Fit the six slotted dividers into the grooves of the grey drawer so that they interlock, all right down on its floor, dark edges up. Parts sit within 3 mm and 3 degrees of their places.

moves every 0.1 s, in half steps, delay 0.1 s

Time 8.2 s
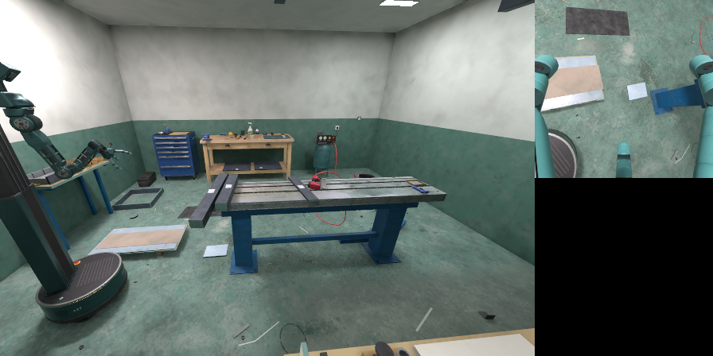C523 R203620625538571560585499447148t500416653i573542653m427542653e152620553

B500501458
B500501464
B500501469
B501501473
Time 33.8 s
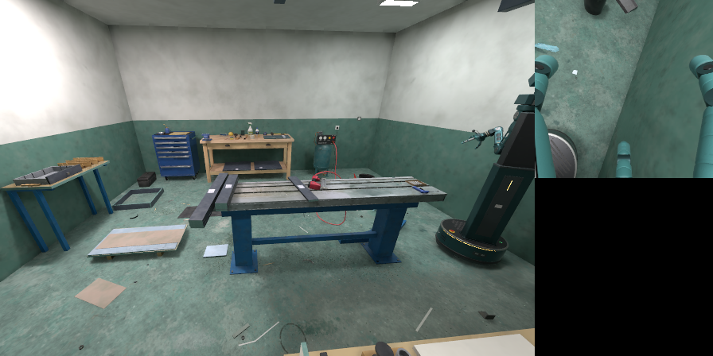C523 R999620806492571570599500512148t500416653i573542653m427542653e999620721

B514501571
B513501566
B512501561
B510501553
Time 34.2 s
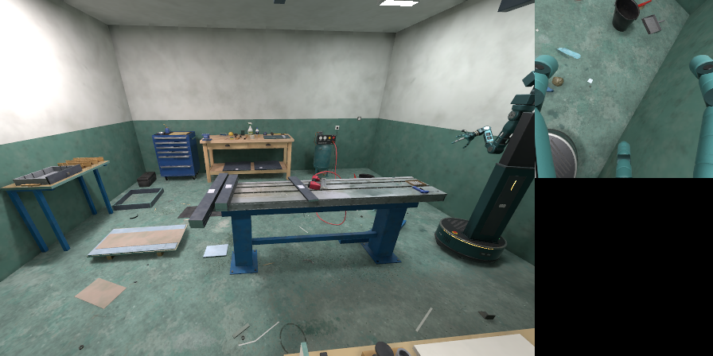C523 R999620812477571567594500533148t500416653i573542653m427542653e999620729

B508501543
R503500499 B507501534
B505501523
B502501512
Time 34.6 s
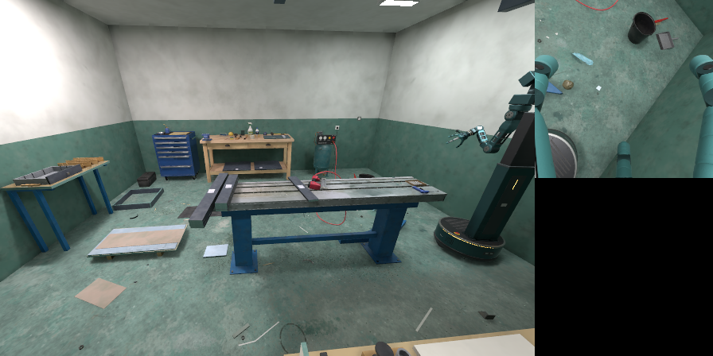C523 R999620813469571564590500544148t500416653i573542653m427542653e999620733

R503500499
R503498499
hold
hold
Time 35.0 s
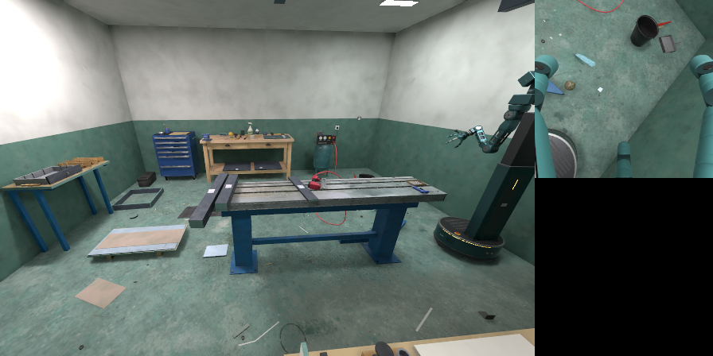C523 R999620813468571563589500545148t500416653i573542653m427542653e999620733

hold
B501500500
B505500500
B512500499
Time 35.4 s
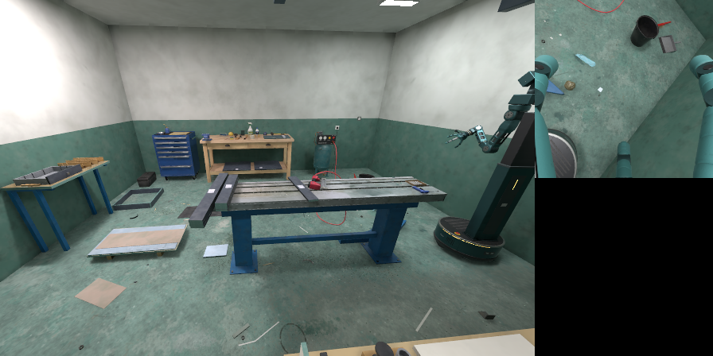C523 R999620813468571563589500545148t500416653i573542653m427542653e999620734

B520500498
B528500496
B535500495
B542499495
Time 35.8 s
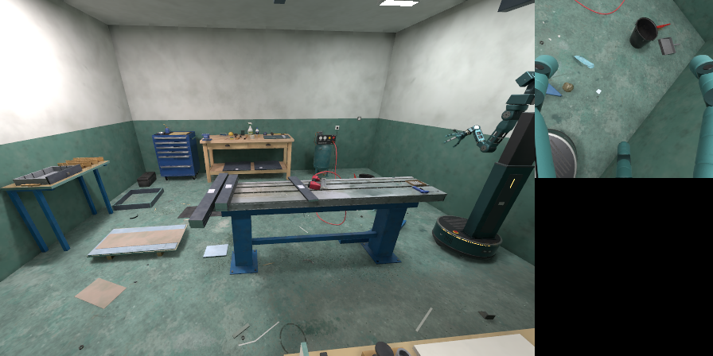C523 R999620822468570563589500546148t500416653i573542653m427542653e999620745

B548499495
B554499496
B559499497
B563499498
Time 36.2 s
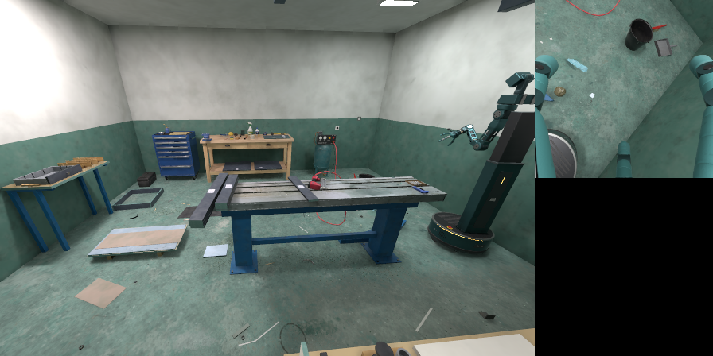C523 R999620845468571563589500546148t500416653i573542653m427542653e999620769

B566499499
B568499500
B570499500
B570499501
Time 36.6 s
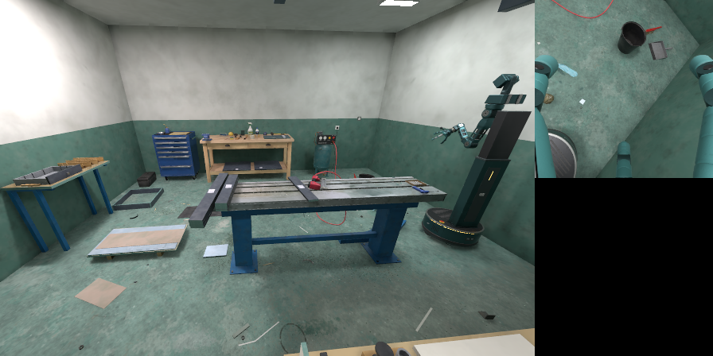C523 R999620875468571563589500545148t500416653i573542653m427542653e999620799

B570499501
B569499502
B566500502
B563500502
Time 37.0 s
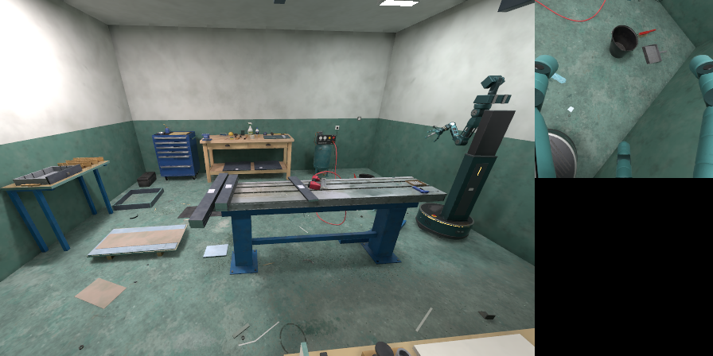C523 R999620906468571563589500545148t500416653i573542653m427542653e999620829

B559500501
B554500500
B548500501
B542500500
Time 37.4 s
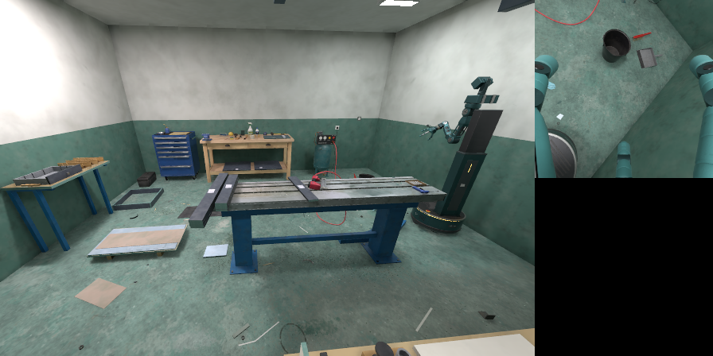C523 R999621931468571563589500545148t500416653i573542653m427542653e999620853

B535500500
B528500500
B521500500
B513500500
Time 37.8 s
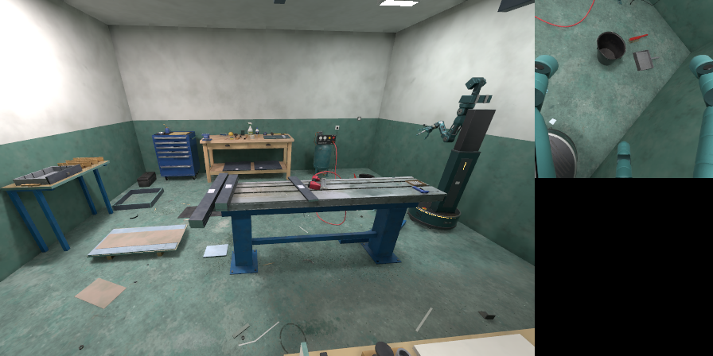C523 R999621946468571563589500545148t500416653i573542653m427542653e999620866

B505500501
B503500504
B506500509
B511500516
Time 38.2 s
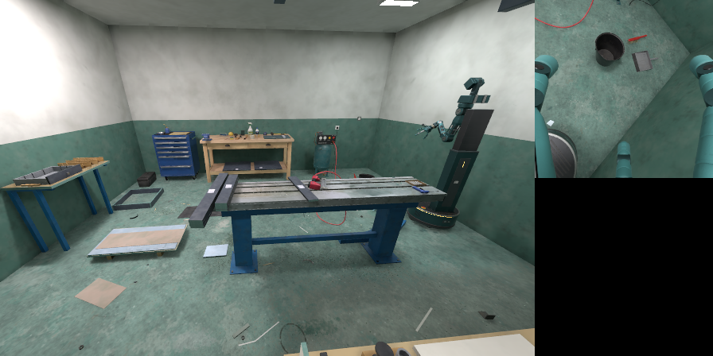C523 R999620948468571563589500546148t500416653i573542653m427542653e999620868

B516500522
R499504508 B521500529
B525500535
B529501541
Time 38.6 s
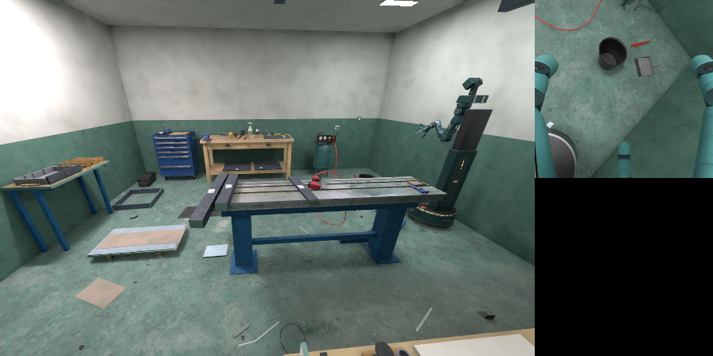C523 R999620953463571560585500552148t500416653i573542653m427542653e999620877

B533501547
R498500499 B537502552
B540502557
R497502503 B543502561
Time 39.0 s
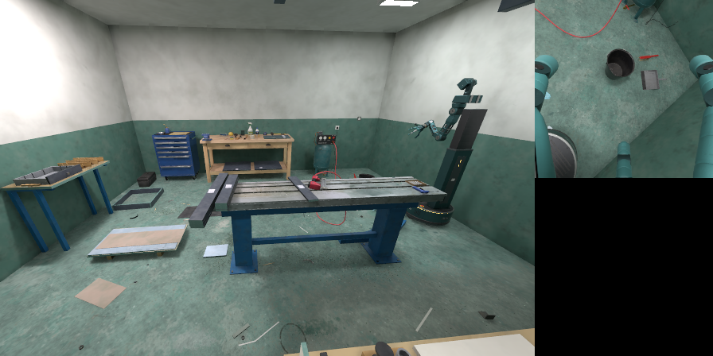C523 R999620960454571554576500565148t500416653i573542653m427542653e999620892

B547503564
B550503570
B552503572
B554504575
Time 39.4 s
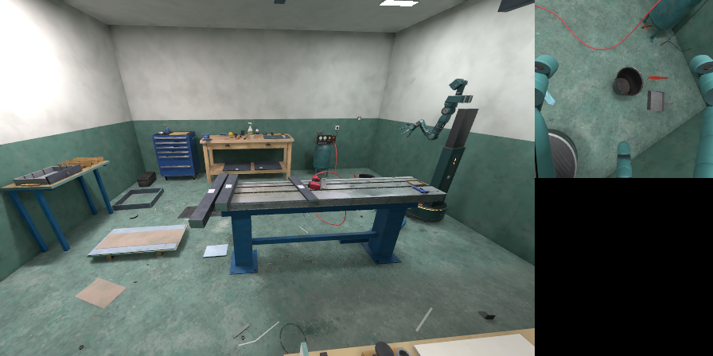C523 R990620967445571544562500578148t500416653i573542653m427542653e999620910

B556504579
B558505580
B559505582
B559505582
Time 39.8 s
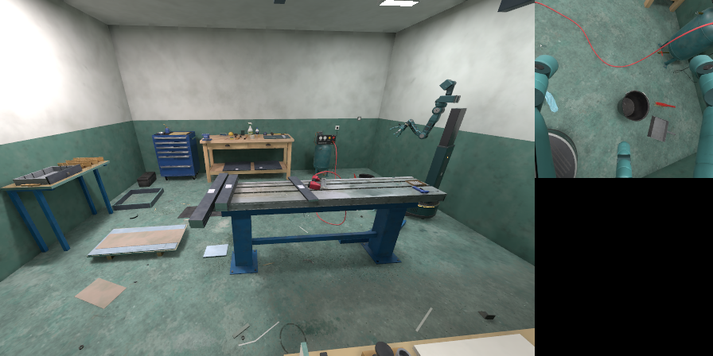C523 R957620968435571529541500591148t500416653i573542653m427542653e999620927

B560505582
B561505582
B560505582
B559505581
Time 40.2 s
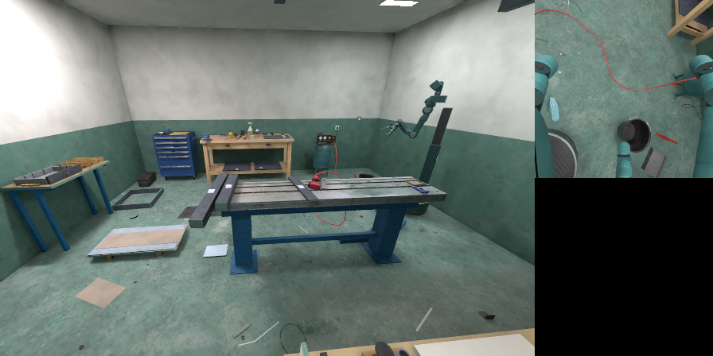C523 R923620960430571512516500599148t500416653i573542653m427542653e999620939

R499500497 B558505580
B557505577
B555505575
B553504572
